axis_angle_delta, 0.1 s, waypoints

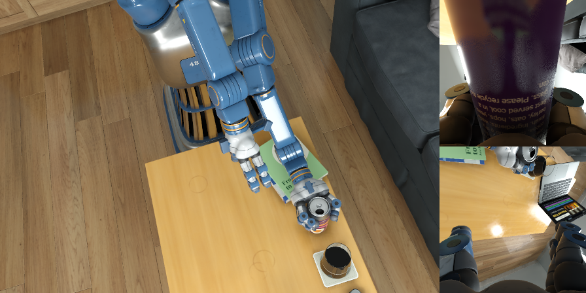R 642 2 316, 48 -2 -88, 86 24 46, 115, tips 0 -72 115, 15 70 117, -15 70 117. L 755 163 112, 99 9 -12, -9 100 0, 37, tips 0 33 115, 13 -28 116, -18 -24 116. Camera 1119 -45 1280, -50 0 -87, 25 96 -15

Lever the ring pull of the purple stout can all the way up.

right position: 0.0 0.0 0.0; rotation: 0.21 -0.86 -0.47 0.7; thumb: 0.0 0.0 0.0
left position: -0.1 0.0 -0.2; rotation: -0.26 0.78 -0.57 0.2; gripper: 9.1; thumb: 0.0 2.7 0.0; index: 0.2 -2.7 0.1; middle: 0.3 -3.2 0.0
